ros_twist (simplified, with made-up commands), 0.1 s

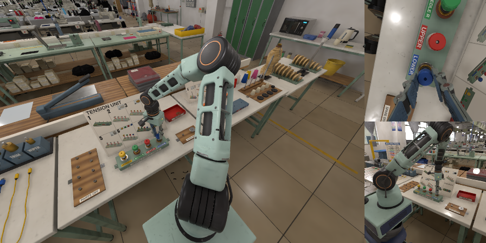R 484 -67 102, 0 0 -100, 85 53 0, 31. Base. Camera -14 90 725, 58 -39 -71, -56 -83 0

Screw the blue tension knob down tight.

twist: {linear: {x: 0.000, y: 0.000, z: 0.000}, angular: {x: 0.02, y: 0.00, z: -2.24}}
gripper: {position: 0.026}
cmd_vel: {linear: {x: 0.000, y: 0.000}, angular: {z: 0.00}}
